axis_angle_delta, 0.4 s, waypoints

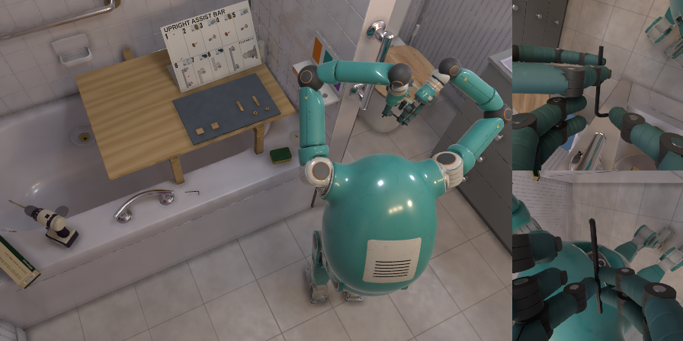R 290 -107 1080, -41 60 -68, 40 -55 -73, 0, tips 0 -8 145, 12 7 147, -12 8 146. L 307 -69 1122, 20 -25 -95, -60 74 -32, 22, tips 0 20 145, 12 -19 147, -12 -19 146. Base. Camera -680 500 2329, 52 -4 -85, -5 -100 2

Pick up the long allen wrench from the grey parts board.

right position: 2.9 -3.1 2.0; rotation: 0.71 -0.69 0.14 6.8; thumb: 0.0 2.8 -1.8; index: 0.0 -2.5 -1.4; middle: 0.0 -2.3 -1.2
left position: 0.1 3.0 2.0; rotation: -0.95 -0.20 -0.24 9.1; gripper: 2.1; thumb: 0.0 0.0 0.0; index: 0.0 0.0 0.0; middle: 0.0 0.0 0.0
